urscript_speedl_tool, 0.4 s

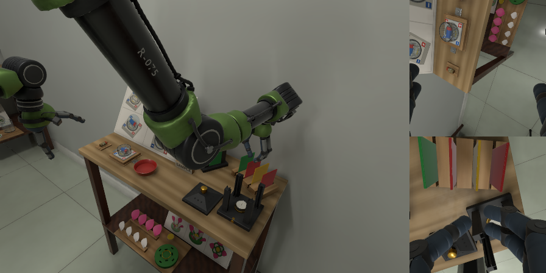R 199 465 644, 3 100 -6, 66 -6 -75, 14, tips 0 -16 145, 12 15 146, -12 15 146. L -446 429 653, 21 86 45, -37 50 -78, 126, tips 0 75 145, 12 -74 147, -12 -74 147. Camera 1457, 3 52 85, 100 -6 0

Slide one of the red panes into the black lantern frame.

speedl(in_tool([0.099, -0.064, 0.065, -0.07, -0.03, 0.27]), a=5) # right
rq_move(223) # right
set_thumb([0.000, 0.000, 0.000]) # right
set_index([0.000, 0.000, 0.000]) # right
set_middle([0.000, 0.000, 0.000]) # right
speedl(in_tool([0.000, 0.000, 0.000, 0.00, 0.00, 0.00]), a=5) # left
rq_move(0) # left
set_thumb([0.000, 0.000, 0.000]) # left
set_index([0.000, 0.000, 0.000]) # left
set_middle([0.000, 0.000, 0.000]) # left
